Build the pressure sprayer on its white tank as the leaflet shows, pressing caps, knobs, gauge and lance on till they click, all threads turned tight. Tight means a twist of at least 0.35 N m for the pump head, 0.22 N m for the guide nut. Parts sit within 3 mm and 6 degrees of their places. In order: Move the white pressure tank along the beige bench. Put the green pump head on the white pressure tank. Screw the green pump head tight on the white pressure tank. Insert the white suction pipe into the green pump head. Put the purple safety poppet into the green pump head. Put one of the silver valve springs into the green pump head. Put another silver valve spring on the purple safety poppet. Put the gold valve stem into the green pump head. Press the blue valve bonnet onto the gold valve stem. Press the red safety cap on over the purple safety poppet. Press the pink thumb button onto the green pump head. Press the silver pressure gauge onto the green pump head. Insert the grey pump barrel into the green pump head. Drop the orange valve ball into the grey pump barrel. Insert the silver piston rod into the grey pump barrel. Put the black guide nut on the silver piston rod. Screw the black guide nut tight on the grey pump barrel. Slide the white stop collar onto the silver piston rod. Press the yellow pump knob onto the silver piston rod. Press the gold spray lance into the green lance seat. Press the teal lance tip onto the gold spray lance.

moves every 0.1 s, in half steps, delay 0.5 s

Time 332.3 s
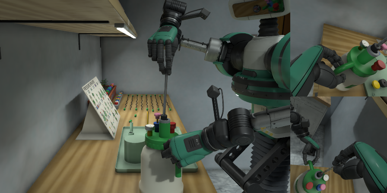C512 R517519440499600494461494408000t515541624i524554626m506551624r490541561l479540555e527494549 L524575420495559580597483519021t515471624i524435626m506435626r490460566l478461559e624512359

R500490500
hold
hold
hold
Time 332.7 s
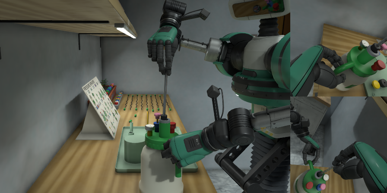C512 R517519441499600494461494408000t515542624i524554626m506551624r490541561l479540555e527495549 L524575420495559580597483519021t515471624i524435626m506435626r490460566l478461559e624512359

R498498499500500496500
R496500500499500491500
R496500500499500493500
hold
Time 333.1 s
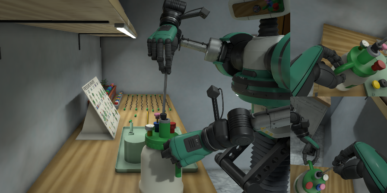C512 R517518441499600494461494408000t515542624i524554626m506551624r490541561l479540555e528494549 L523575420495559580597483519021t515471624i524435626m506435626r490460566l478461559e624512359

hold
hold
hold
hold
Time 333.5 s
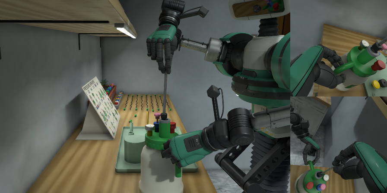C512 R517518440503600494461495408000t515542624i524554626m506551624r490541561l479540555e527495549 L524575420495559580597483519021t515471624i524435626m506435626r490460566l478461559e624512359

hold
hold
hold
hold
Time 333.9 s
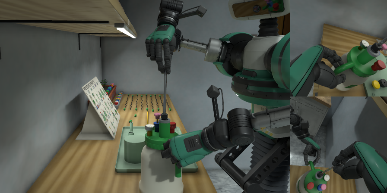C512 R517518440503600493461495408000t515542624i524554626m506551624r490541561l479540555e527495549 L524575420495559580597483519021t515471624i524435626m506435626r490460566l478461559e624512359

hold
hold
hold
hold
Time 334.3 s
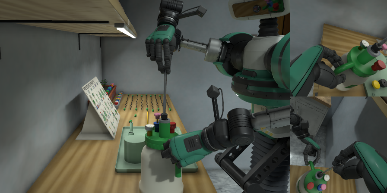C512 R517518440503600493461495408000t515542624i524554626m506551624r490541561l479540555e527495549 L523575420495559580597483519021t515471624i524435626m506435626r490460566l478461559e624512359

hold
hold
hold
R502500501
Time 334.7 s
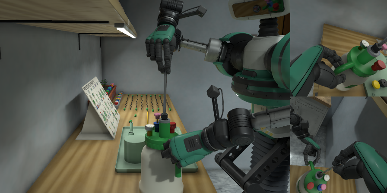C512 R517518440503600493461495408000t515542624i524554626m506551624r490541561l479540555e527495549 L523575420495559580597483519021t515471624i524435626m506435626r490460566l478461559e624512359

hold
hold
R500502500
hold
R502502501
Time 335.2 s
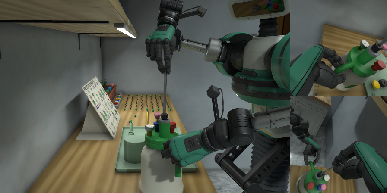C512 R517518440503600493461495408000t515542624i524554626m506551624r490541561l479540555e527495549 L523575420495559580597483519021t515471624i524435626m506435626r490460566l478461559e624512359

hold
hold
hold
hold
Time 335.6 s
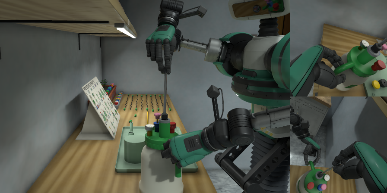C512 R517518440503600493461495408000t515542624i524554626m506551624r490541561l479540555e527495549 L524575420495559580597483519021t515471624i524435626m506435626r490460566l478461559e624512359

hold
R502500501
R502502501
hold
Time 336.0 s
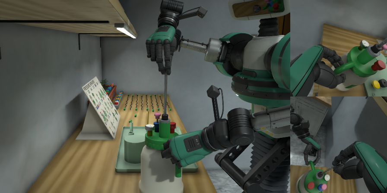C512 R517518441503600493461495408000t515542624i524554626m506551624r490541561l479540555e527495549 L524575420495559580597483519021t515471624i524435626m506435626r490460566l478461559e624512359

R499502502
R499502502
R500502500
R500502500
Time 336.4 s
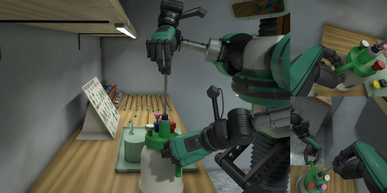C512 R517518441503600493461495408000t515542624i524554626m506551624r490541561l479540555e527496549 L523575420495559580597483519021t515471624i524435626m506435626r490460566l478461559e624512359

R500502500
hold
hold
hold
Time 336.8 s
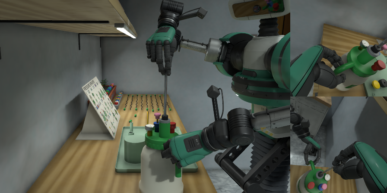C512 R517519441503600493461495408000t515542624i524554626m506551624r490541561l479540555e527496549 L523575420495559580597483519021t515471624i524435626m506435626r490460566l478461559e624512359

R500508500
R500516500
R500522500
R500520500
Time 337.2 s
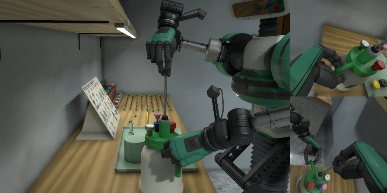C512 R517520441503600493461495408000t515542624i524554626m506551624r490541561l479540555e527496549 L523575420495559580597483519021t515471624i524435626m506435626r490460566l478461559e624512359

R498520499
R500524500
R499542502e499512508
R499558502
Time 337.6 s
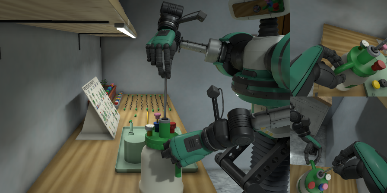C512 R517522441503600493461495408000t515542624i524554626m506551624r490541561l479540555e527497550 L523575420495559580597483519021t515471624i524435626m506435626r490460566l478461559e624512359

R500568500
R503570499
R501570498
R501566498
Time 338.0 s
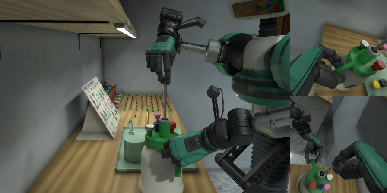C512 R517528441503600493461495408000t515542624i524554626m506551624r490541561l479540555e527500551 L524575420495559580597483519021t515471624i524435626m506435626r490460566l478461559e624512359

R500548500
R501524503
R502506501
hold
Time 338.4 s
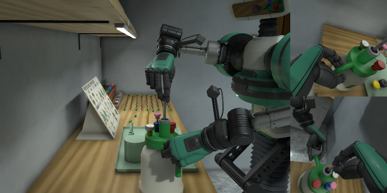C512 R517542440503600493461495408000t515542624i524554626m506551624r490541561l479540555e526506552 L523575420495559580597483519021t515471624i524435626m506435626r490460566l478461559e624512359

R500500500
hold
hold
hold
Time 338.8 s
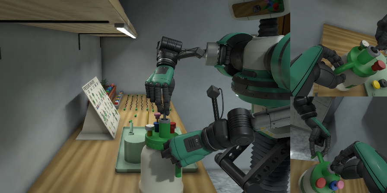C512 R517549440503600493461495408000t515542624i524554626m506551624r490541561l479540555e526509552 L523575420495559580597483519021t515471624i524435626m506435626r490460566l478461559e624512359

hold
Rt500500499i500500499m500504501r500500501l500500501
Rt500493500i500506499m501509501r500500502l500500502
Rt500488500i500509499m501513501r500499505
Rt500489501i500508500m500512502l500500502
Ri499505500m500509502
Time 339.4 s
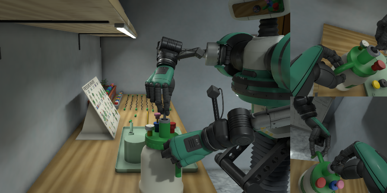C512 R517549440503600493461495408000t515542624i524554626m506551624r490541561l479540555e526509552 L524575420495559580597483519021t515471624i524435626m506435626r490460566l478461559e624512359

Rt500497500i499503500m500507501l500500502
hold
Ri500499500m501500500l500499501
R500496500m500498500
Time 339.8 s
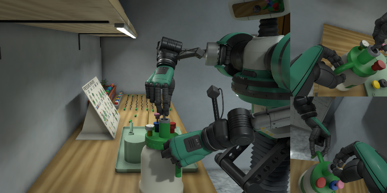C512 R517549440503600493461495408012t515534624i525563625m506560624r490540565l479540557e526509552 L523575420495559580597483519021t515471624i524435626m506435626r490460566l478461559e624512359

R500488500i500498500m500497500
R500468500e502476496
R501450503
R503446514
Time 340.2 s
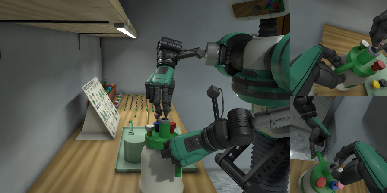C512 R517549440503600493461495408022t515529624i524566625m506567626r490540566l479540559e526509552 L523575420495559580597483519021t515471624i524435626m506435626r490460566l478461559e624512359

R506462533
R509494558502502501500
R509530579
R506558585503504499500
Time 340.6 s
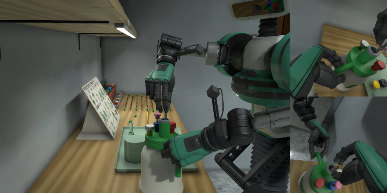C512 R517543440503600493461494408020t515529624i524564625m506565626r490540566l478539559e526505552 L523575420495559580597483519021t515471624i524435626m506435626r490460566l478461559e624512359

R503572581503504499500
R503578572504502502500e528528568
R501580567504502502500
R499582566504502500500
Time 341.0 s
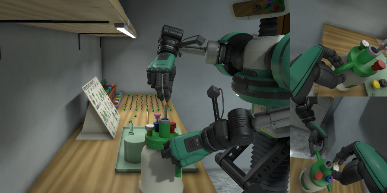C512 R518541451502600494460495408020t515529624i524564625m506564626r490540566l478539559e528506562 L524575420495559580597483519021t515471624i524435626m506435626r490460566l478461559e624512359

R501582567504502500500
R502582570504502502500
R502580570502504501500
R504578571502504501500
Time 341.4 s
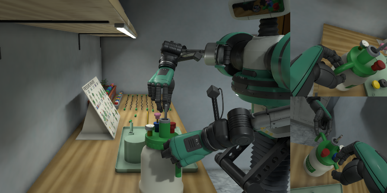C512 R518556466501600495458496409020t515529624i524564625m506564626r490540566l478539559e534512576 L524575420495559580597483519021t515471624i524435626m506435626r490460566l478461559e624512359

R507576572504502502500
R509572577504502502500e552508547
R511570578e555502546
R513568579502504501500
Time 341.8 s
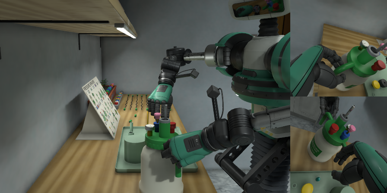C512 R518571478501600497457498410020t515529624i524564625m506564626r490540566l478539559e540517585 L523575420495559580597483519021t515471624i524435626m506435626r490460566l478461559e624512359

R514566577
R513558557503502499500
R508544533
R503524514502500501500
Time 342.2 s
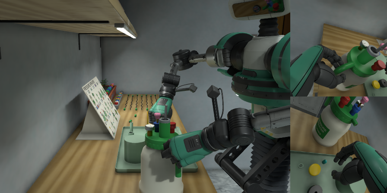C512 R520588495500600499455499411020t515529624i524564625m506564626r490540566l478539559e553521598 L523575420495559580597483519021t515471624i524435626m506435626r490460566l478461559e624512359

R500508504
hold
hold
hold
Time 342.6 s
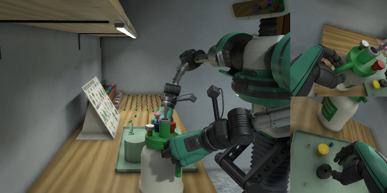C512 R522600507500600500454500411020t515529624i524564625m506564626r490540566l478539559e561522604 L524575420494559580597483519021t515471624i524435626m506435626r490460566l478461559e624512359

Rt500494500i500506500m500506500
Rt500488500i500512500m500511500
Rt500486500i500514500m500514500
Rt500490500
hold
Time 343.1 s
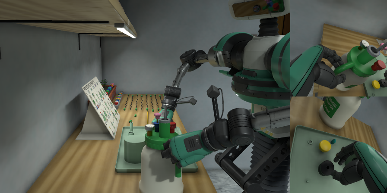C512 R522601508500600500454500411020t515529624i524564625m506564626r490540566l478539559e562522604 L524575420495559580597483519021t515471624i524435626m506435626r490460566l478461559e624512359

hold
hold
R500500500
R503506499
